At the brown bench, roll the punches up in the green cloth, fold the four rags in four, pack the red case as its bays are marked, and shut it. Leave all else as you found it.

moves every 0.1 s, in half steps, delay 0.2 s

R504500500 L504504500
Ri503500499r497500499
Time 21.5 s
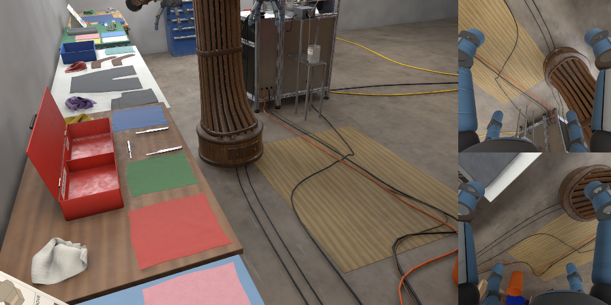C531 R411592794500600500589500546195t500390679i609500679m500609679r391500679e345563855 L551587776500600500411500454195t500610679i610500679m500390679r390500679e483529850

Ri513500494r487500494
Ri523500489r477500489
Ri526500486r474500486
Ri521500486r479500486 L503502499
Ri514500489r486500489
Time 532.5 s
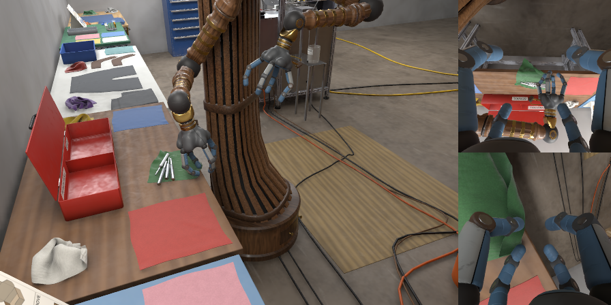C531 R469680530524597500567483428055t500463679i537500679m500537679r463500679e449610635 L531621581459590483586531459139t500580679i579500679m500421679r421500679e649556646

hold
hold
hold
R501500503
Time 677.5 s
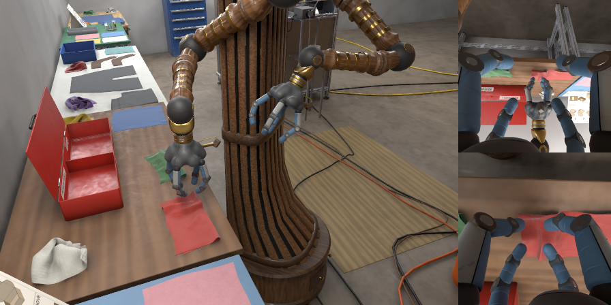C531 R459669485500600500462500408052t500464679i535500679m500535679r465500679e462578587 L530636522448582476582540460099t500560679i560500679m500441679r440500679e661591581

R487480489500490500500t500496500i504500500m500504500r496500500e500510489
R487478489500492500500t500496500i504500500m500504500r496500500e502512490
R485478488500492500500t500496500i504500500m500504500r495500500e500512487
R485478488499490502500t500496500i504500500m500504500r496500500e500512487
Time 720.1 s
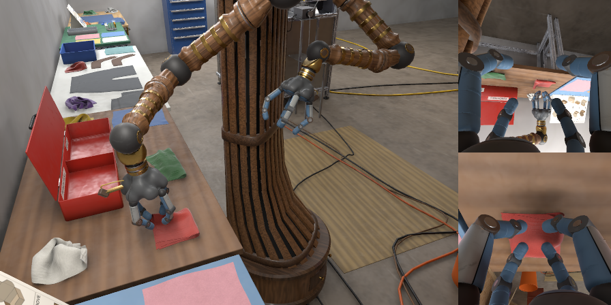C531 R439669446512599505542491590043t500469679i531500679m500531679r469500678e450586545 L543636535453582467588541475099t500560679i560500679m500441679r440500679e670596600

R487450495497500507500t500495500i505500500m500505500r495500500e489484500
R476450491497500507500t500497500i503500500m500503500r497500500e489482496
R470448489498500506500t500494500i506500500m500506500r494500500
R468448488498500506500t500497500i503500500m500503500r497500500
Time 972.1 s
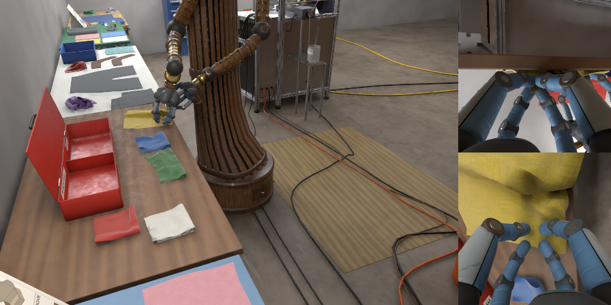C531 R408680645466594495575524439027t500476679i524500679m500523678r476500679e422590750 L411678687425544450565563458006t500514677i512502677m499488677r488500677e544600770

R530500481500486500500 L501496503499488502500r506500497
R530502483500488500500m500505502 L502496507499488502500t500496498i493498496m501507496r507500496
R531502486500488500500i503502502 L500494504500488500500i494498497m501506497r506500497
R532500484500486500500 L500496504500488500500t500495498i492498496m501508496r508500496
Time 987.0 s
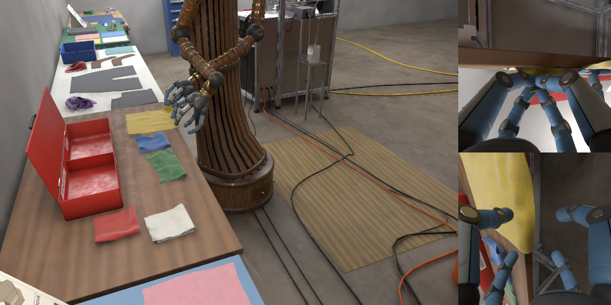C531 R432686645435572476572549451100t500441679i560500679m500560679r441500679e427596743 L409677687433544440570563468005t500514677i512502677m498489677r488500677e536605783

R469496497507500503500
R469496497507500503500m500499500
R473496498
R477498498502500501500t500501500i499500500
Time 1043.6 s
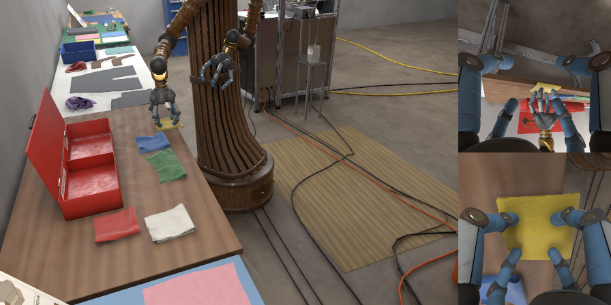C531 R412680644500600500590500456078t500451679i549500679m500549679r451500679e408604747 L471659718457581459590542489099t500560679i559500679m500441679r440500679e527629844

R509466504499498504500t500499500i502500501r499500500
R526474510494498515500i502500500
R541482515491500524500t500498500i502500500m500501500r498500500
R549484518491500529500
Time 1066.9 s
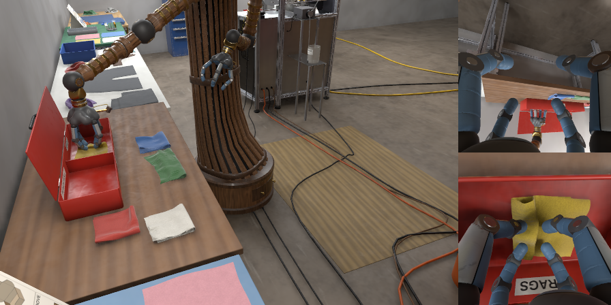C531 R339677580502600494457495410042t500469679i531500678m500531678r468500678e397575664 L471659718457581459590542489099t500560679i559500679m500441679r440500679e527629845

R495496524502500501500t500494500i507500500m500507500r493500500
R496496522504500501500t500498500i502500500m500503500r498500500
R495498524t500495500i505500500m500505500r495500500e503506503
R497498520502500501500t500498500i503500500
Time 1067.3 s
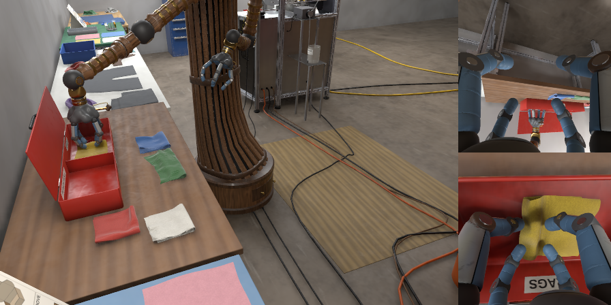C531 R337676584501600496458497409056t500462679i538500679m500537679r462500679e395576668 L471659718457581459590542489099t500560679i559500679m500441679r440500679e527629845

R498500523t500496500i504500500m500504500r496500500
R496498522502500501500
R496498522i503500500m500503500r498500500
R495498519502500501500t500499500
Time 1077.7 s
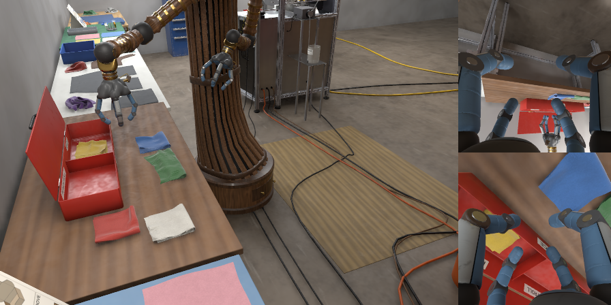C531 R377650585499600499543500410070t500455679i545500679m500545679r455500679e389581688 L471659718457581459590542489099t500560679i559500679m500441679r440500679e527629845

R546524509500468500500
R546522509500466500500
R545524510500466500500
R547526511501468498500
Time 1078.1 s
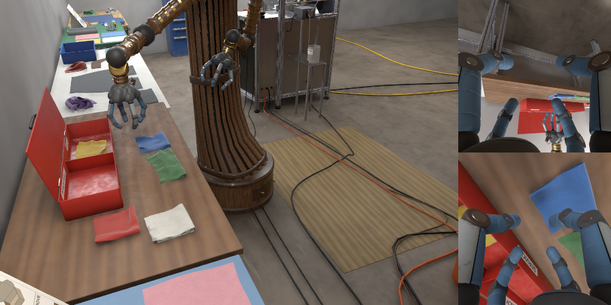C531 R386656586500600500564500423070t500455679i545500679m500545679r455500679e390584691 L471659718457581459590542489099t500560679i559500679m500441679r440500679e527629844

R548524509501468498500
R548524509500468500500e510514502
R546524509500468500500
R546524509500468500500
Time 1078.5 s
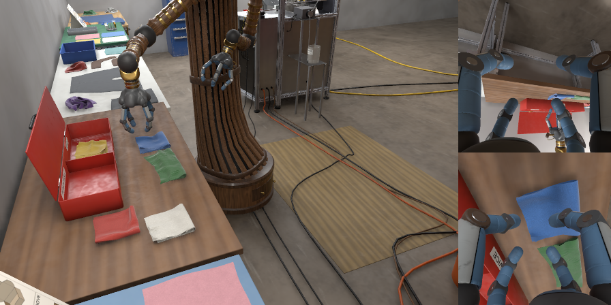C531 R396661588500600500581500442070t500455679i545500679m500545679r455500679e391586692 L471659718457581459590542489099t500560679i559500679m500441679r440500679e527629844

R541526509500470500500
R528536506500480500500
R509544504
R502550501
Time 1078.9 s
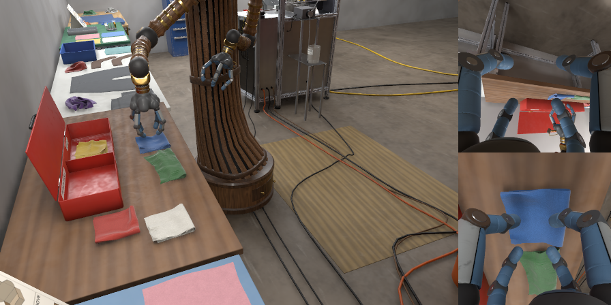C531 R405667590500600500592500460070t500455679i545500679m500545679r455500679e393588693 L471659718457581459590542489099t500560679i559500679m500441679r440500679e527629844

R502548501
R502532501
R501516503
R501510503
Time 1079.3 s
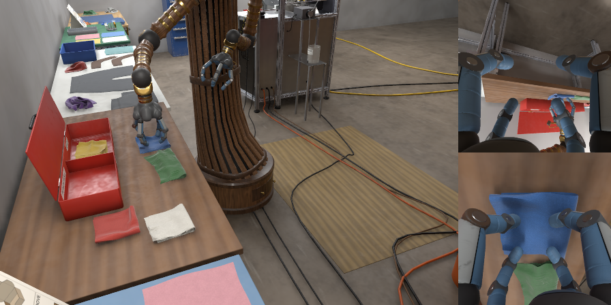C531 R406678590500600501593500463070t500455679i545500679m500545679r455500679e396591692 L471659718457581459590542489099t500560679i559500679m500441679r440500679e527629844

R501510503
hold
hold
hold
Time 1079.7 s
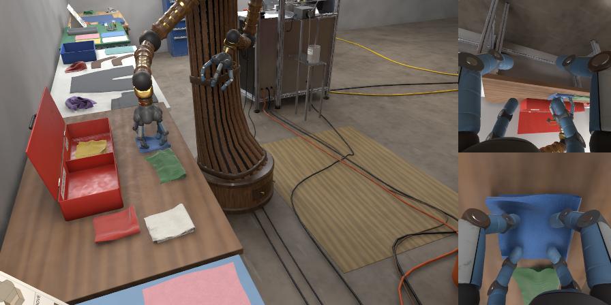C531 R406681590500600500593500463070t500455679i545500679m500545679r455500678e396592692 L471659718457581459590542489099t500560679i559500679m500441679r440500679e527629845

R516502508500502500500
R531500514r500500501
R538500518500502500500
R538502518
R538500518501502498500
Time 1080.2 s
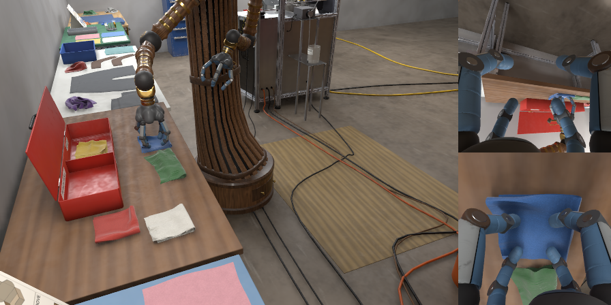C531 R409681591500600500593500463070t500455679i545500679m500544679r455500679e397593694 L471659718457581459590542489099t500560679i559500679m500441679r440500679e527629844

R538502518501504498500e514518509
R539502517e515518510
R538500518502502501500
R538502518502504501500
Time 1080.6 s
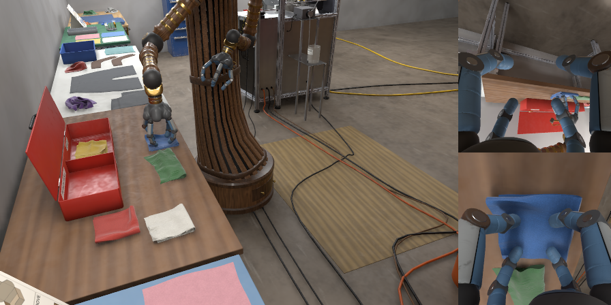C531 R416681595500600499592500461070t500455679i545500679m500545679r455500679e399596697 L471659718457581459590542489099t500560679i559500679m500441679r440500679e527629844

R538502518
R538500518501502498500t500501500
R536502518501502498500
R524502511r500501499
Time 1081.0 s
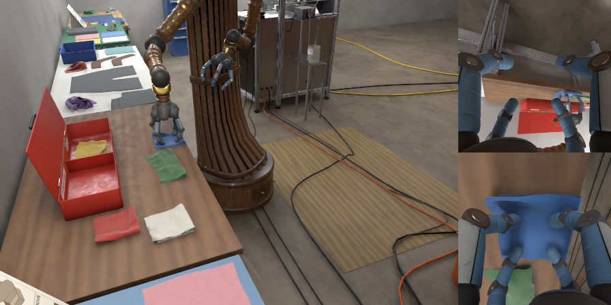C531 R424681598499600499591500459070t500455679i545500679m500545679r455500679e401599699 L471659718457581459590542489099t500560679i559500679m500441679r440500679e527629844

hold
hold
Rr500501500
R502496501t500498501i502500501m501502501r498501501
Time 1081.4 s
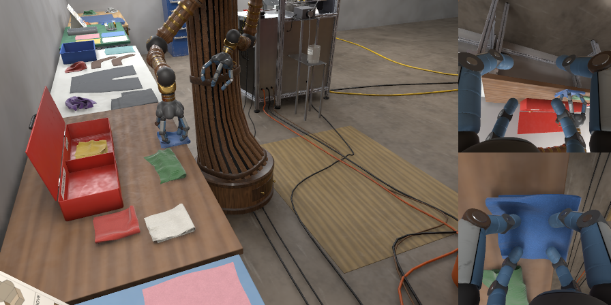C531 R428681600500600499591500458069t500456679i545500679m500545679r455500678e402601701 L471659718457581459590542489099t500560679i559500679m500441679r440500679e527629844

R503478503
R503458503t500496500i503500500m500504500r496500500
R501446503t500498500m500502500r498499500
R504448501499500502500
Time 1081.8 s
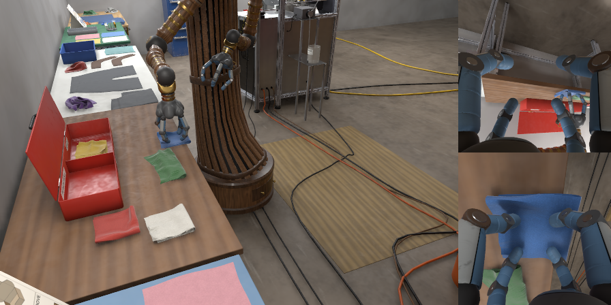C531 R428679600500600500591500458072t500454679i546500679m500546679r454501679e401600701 L471659718457581459590542489099t500560679i559500679m500441679r440500679e527629844

R518462509498500512500t500498500i503500500m500503500r498500500
R539478515493500523500i502500500m500502500r498500500
R549486518489500528500t500496500i504500500m500504500r496500500
R550488521489500530500t500498500i502500500m500502500r498500500
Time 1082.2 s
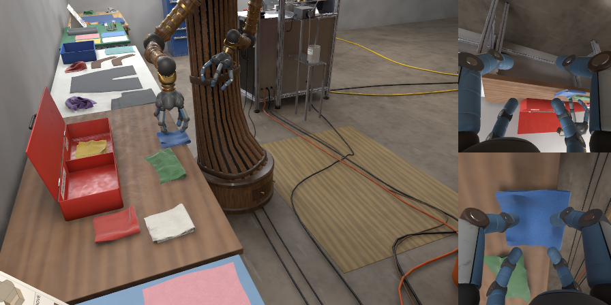C531 R430669601496600498591503458077t500452679i548500679m500548679r452500679e399598701 L471659718457581459590542489099t500560679i559500679m500441679r440500679e527629844

R548488520491500529500t500495500i505500500m500505500r495500500
R546490519491500529500t500498500i502500500m500502500r498500500
R535504515489500528500t500496500i505500500m500505500r495500500
R524520509489500528500t500499500i502500500m500502500r498500500
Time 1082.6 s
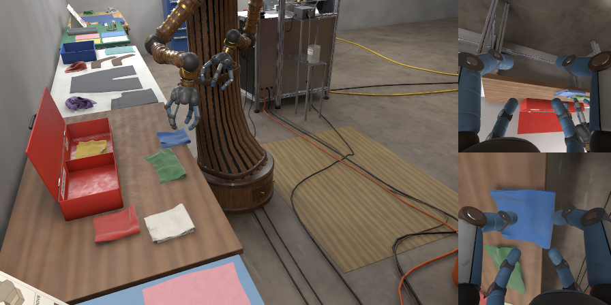C531 R439666605475596491588519457084t500448679i552500679m500552679r448500679e401599699 L471659718457581459590542489099t500560679i559500679m500441679r440500679e527629844

R521526508491500529500t500496500i504500500m500504500r496500500
R520528510491500531500t500498500i501500500m500501500r498500500
R518528509489500530500t500496500i504500500m500504500r496500500
R517526506489500528500
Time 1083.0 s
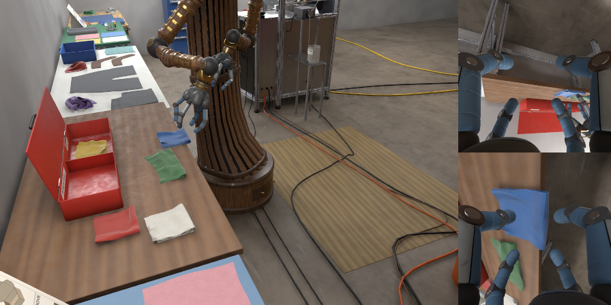C531 R445669607455588484582534455092t500444679i556500679m500556679r444500679e405601693 L471659718457581459590542489099t500560679i559500679m500441679r440500679e527629844

R507528503492500521500
R494530500495500513500
R487532500496500511500
R484530496496500509500t500501500i499500500m500499500r501500500
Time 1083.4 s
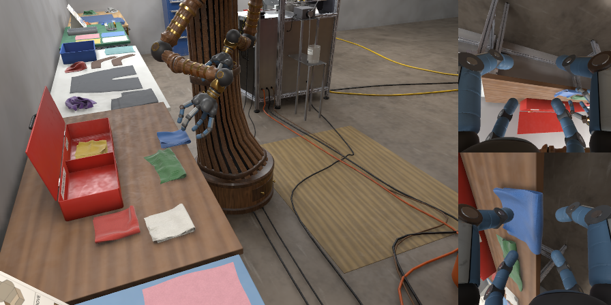C531 R447675607439576478574546452099t500441679i559500679m500559679r441500679e411604687 L471659718457581459590542489099t500560679i559500679m500441679r440500679e527629844

R477518493498500506500
R467506490
R462498488i499500500r501500500
R461498490t500504500i497500500m500496500r503500500
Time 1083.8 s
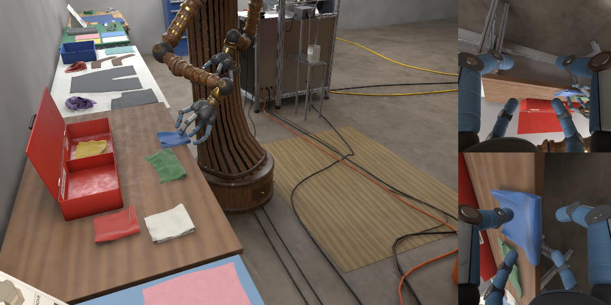C531 R443681606433571476571550450098t500441679i559500679m500559679r441500679e412605686 L471659718457581459590542489099t500560679i559500679m500441679r440500679e527629844

R479498494t500504499i496500499m500495499r504500499
R496496500t500507498i491500498m500490498r509500498
R502494501t500504500i495500500m499495500r504500500
R504494501500500500500t500502500i497500500m499496499r502500500
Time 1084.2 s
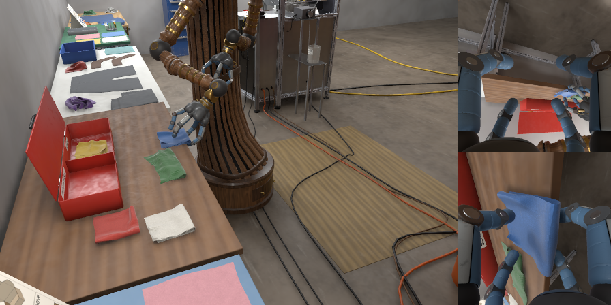C531 R436681604434571476571550450095t500444679i557500679m501558679r443500679e409603687 L471659718457581459590542489099t500560679i559500679m500441679r440500679e527629844

Rt500505499i494500499m499492498r505500499
R503496503t500506499i492500498m499491498r508500499
R501496503500500500500i494500499m499493499r506500499
Rt500503499i495500499m499494499r504500499
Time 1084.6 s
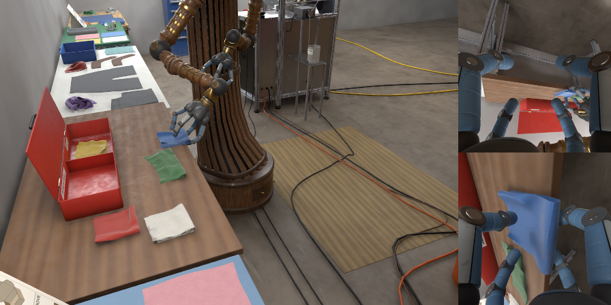C531 R436681603434571476571550451083t500449678i551500678m501552678r449500678e409602687 L471659718457581459590542489099t500560679i559500679m500441679r440500679e527629844

R499498502t500503500i496500500m499494500r503500500
Rt500497502i503499502m499502502r497500502
Rt500498502m499503501r498500502
R499498502t500500501i499499501m499498500r500500501
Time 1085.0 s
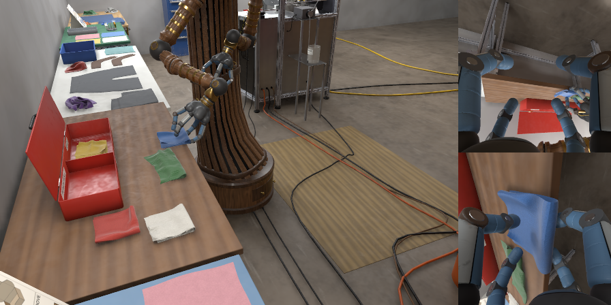C531 R437680604434572476572550451072t500455677i545501677m501547678r456500677e409602687 L471659718457581459590542489099t500560679i559500679m500441679r440500679e527629844

R501496503500500500500t500505498i492500498m499492498r507500498
Rt500505498i491500498m499491498
R501494503t500505499i492500498m499492498r506500498
R501494503
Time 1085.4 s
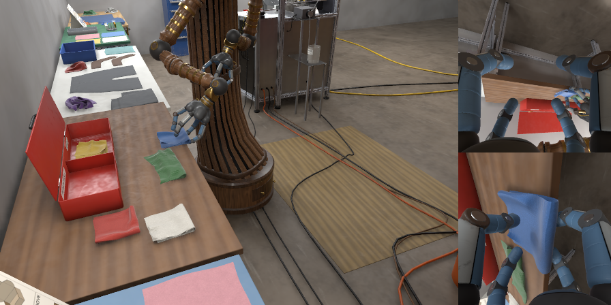C531 R437680604434572476572549451072t500455678i546500679m501546678r456500678e408602687 L471659718457581459590542489099t500560679i559500679m500441679r440500679e527629844

R501496503t500502500i496499499m499495499r503500500
R501496503t500502500i496499499m499495499r503500500
R501496503t500502500i496499499
R504496501t500502500i496499499m499496499r502500500
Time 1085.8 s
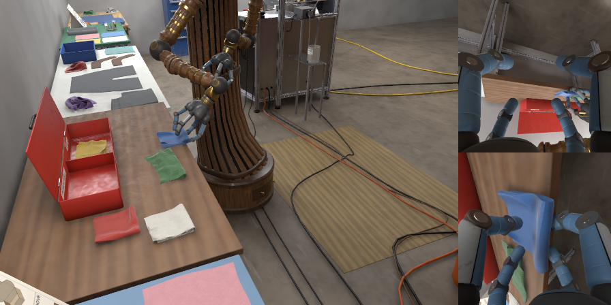C531 R438680604434572476572549451061t500460677i540501677m501541677r461500676e408602687 L471659718457581459590542489099t500560679i559500679m500441679r440500679e527629844

R504496501t500502500m499496500r502500500
R503496503t500502500i497500500m500496500r503500500
R503496503t500503499i496500499m500495499r504500499
R503496503t500501501i501500502m500501502r499500502
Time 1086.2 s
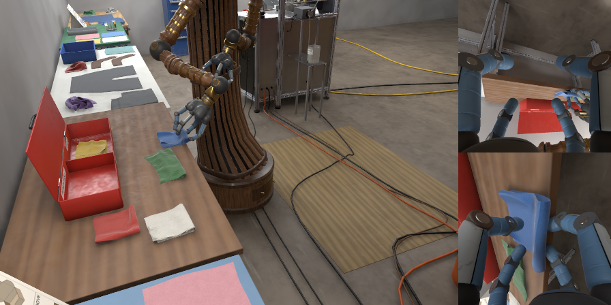C531 R438679604434572476572550451055t500462677i536500676m500536677r464500676e409603687 L471659718457581459590542489099t500560679i559500679m500441679r440500679e527629844

R504496501501500498500t500506502i496500503m500497503r503500503
Rt500508501i493500502m500493502r507500502
R501498503t500511501i490500501m500489501r510500501
Rt500503499i496500498m500495498r504500498
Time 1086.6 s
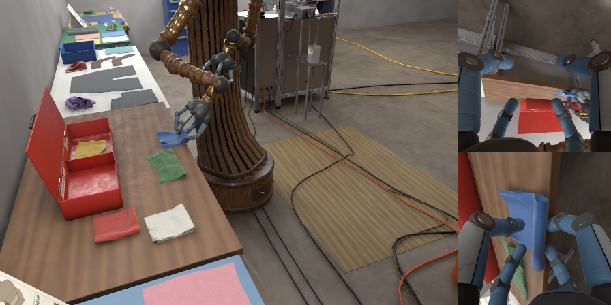C531 R438679604435572476572549451050t500465678i535500678m500535678r465500678e409603687 L471659718457581459590542489099t500560679i559500679m500441679r440500679e527629844

Rt500506498i491500496m500490496r509500496
R501500503501500498500t500504500i496500500m500495500r504500500
Rt500503501i499500502m500498502r501500502
Rt500502501i499500502m500498502r501500502
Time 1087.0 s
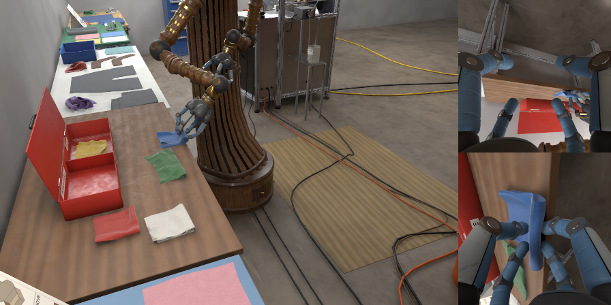C531 R439679604435572476572549451031t500474678i525500677m500525677r475500677e409603687 L471659718457581459590542489099t500560679i559500679m500441679r440500679e527629844

Rt500504500i496500500m500495500r504500500
R502498501499500497500t500505500i495500500r505500500
Rt500505500i495500500m500494500r505500500
Rt500505500i495500500m500496500r505500500
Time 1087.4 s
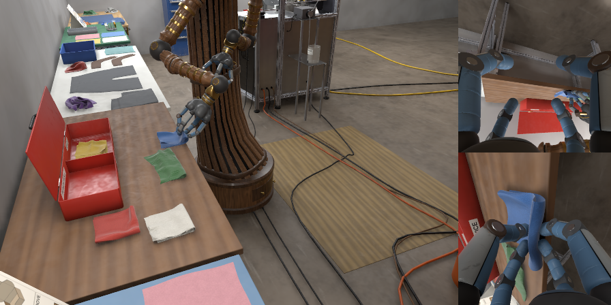C531 R439679605436573477573548451020t500480679i521500679m500520679r479500679e409603688 L471659718457581459590542489099t500560679i559500679m500441679r440500679e527629844

R501500503t500505500i495500500m500495500r505500500
Rt500504500i494500500r505500500
R501500503501500498500t500503498i495500497m500493497r505500497
Rt500509495i487500493m499486492r513500493
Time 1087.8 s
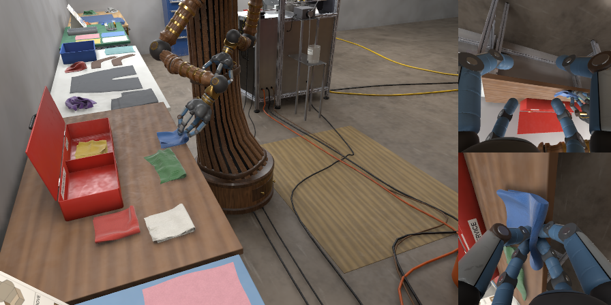C531 R439679604436574476573548451010t500485679i517500680m500515680r483500680e408603688 L471659718457581459590542489099t500560679i559500679m500441679r440500679e527629844

Rt500513493i481499489m499479488r518501489
Rt500513493i481499489m499480488r518502490
hold
hold
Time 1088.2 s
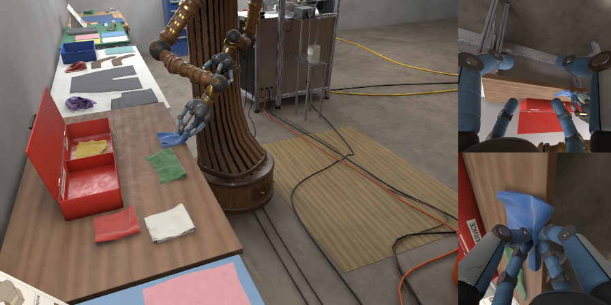C531 R439679605437574477574547451004t500488678i514503678m502512678r488497677e408603688 L471659718457581459590542489099t500560679i559500679m500441679r440500679e527629844

hold
hold
R499500502
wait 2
R499498502
hold
R499494502501500498500
R497472501504500491500
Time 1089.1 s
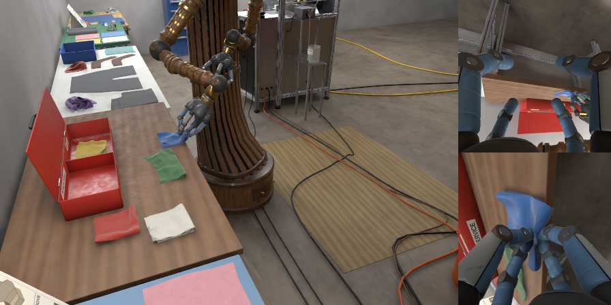C531 R439679605437574477574547451004t500489678i514503678m502512678r488497678e408603688 L471659718457581459590542489099t500560679i559500679m500441679r440500679e527629844

R492448499506500483500
R490436498508500479500
R488436498508500478500
R485436494508500478500
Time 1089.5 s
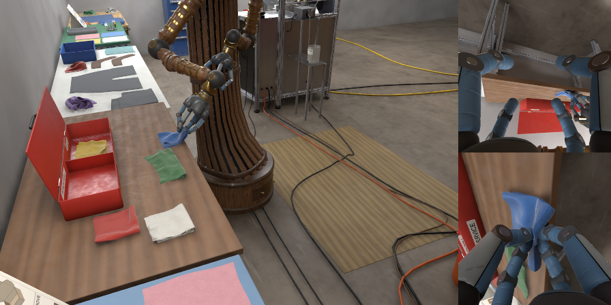C531 R438674604442579479577543453004t500489678i514503678m502512678r488497678e405601690 L471659718457581459590542489099t500560679i559500679m500441679r440500679e527629844

R478436490508500479500e474476507
R475436486507502481500e475476504
R477436487507502481500
R476436489507500481500
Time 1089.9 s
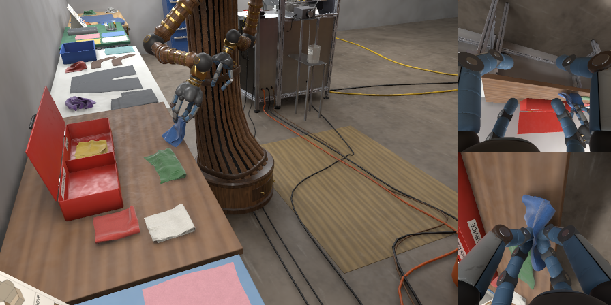C531 R435661603456588484583533455004t500489678i514503678m502512678r488497678e399596694 L471659718457581459590542489099t500560679i559500679m500441679r440500679e527629844

R473440488507502481500
R467452479503512482500
R460464470499524485500
R456470469500528487500
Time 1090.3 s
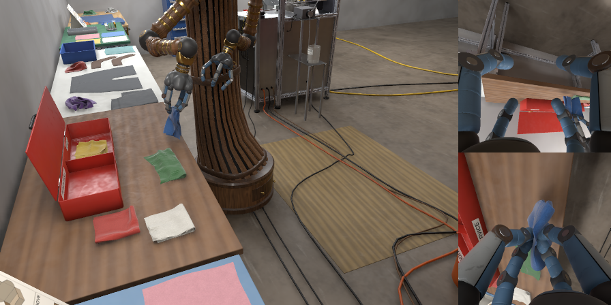C531 R430647600469595489587523456004t500489678i514503678m502512678r488497678e395592694 L471659718457581459590542489099t500560679i559500679m500441679r440500679e527629844

R454472468500528487500
R457472467499530487500
R456470469498530489500
R456470469498528489500
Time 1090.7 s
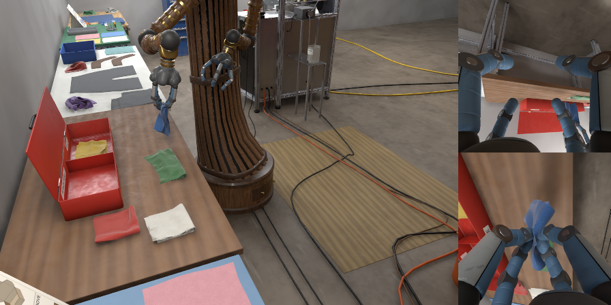C531 R421641593479598495579514440004t500489678i514503678m502512678r488497678e395591691 L471659718457581459590542489099t500560679i559500679m500441679r440500679e527629844

R456470469499528487500
R454470468499530487500
R454470468498530489500
R456470469498528489500
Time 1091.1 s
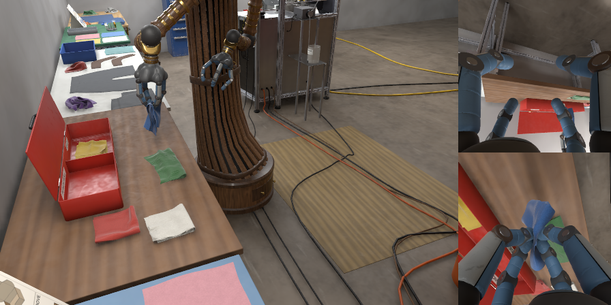C531 R411634586488599498564506424004t500489678i514503678m502512678r488497678e395588686 L471659718457581459590542489099t500560679i559500679m500441679r440500679e527629845

R458470469498528489500
R456470469499530487500
R457472467498530489500
R454482464495528490500e503486474
